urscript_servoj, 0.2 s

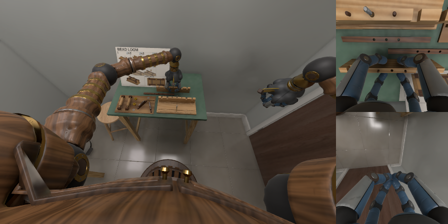R joints 89 80 -83 128 69 -94 76, 557 -510 218, 27 -15 -95, 72 -62 31, 5, tips 0 -13 178, 11 0 179, 0 12 178, -12 0 178. L joints 22 75 -90 77 76 -87 14, 764 44 45, -1 0 -100, -75 66 1, 47, tips 0 33 179, 33 0 178, 0 -33 179, -34 0 179. Torso joints 303. Base. Camera 105 6 733, 52 6 -85, 12 -99 0
servoj([1.5500, 1.3947, -1.4473, 2.2320, 1.2084, -1.6452, 1.3280]) # right
rq_move(249) # right
set_thumb([0.000, -0.013, 0.178]) # right
set_index([0.011, 0.000, 0.179]) # right
set_middle([0.000, 0.012, 0.178]) # right
set_ring([-0.012, 0.000, 0.178]) # right
servoj([0.3821, 1.3114, -1.5741, 1.3466, 1.3234, -1.5111, 0.2513]) # left
rq_move(194) # left
set_thumb([0.000, 0.033, 0.179]) # left
set_index([0.033, 0.000, 0.178]) # left
set_middle([0.000, -0.033, 0.179]) # left
set_ring([-0.034, 0.000, 0.179]) # left
set_torso([0.303])
set_base([0.000, 0.000, 0.0000])

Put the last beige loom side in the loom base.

rq_move(255) # right
set_thumb([0.000, -0.011, 0.177]) # right
set_index([0.007, 0.000, 0.176]) # right
set_middle([0.000, 0.008, 0.176]) # right
set_ring([-0.009, 0.000, 0.176]) # right
servoj([0.3844, 1.2993, -1.5827, 1.3504, 1.3053, -1.4976, 0.2538]) # left
set_thumb([0.000, 0.033, 0.178]) # left
set_index([0.034, 0.000, 0.178]) # left
set_ring([-0.034, 0.000, 0.178]) # left
set_base([0.000, 0.000, -0.0001])
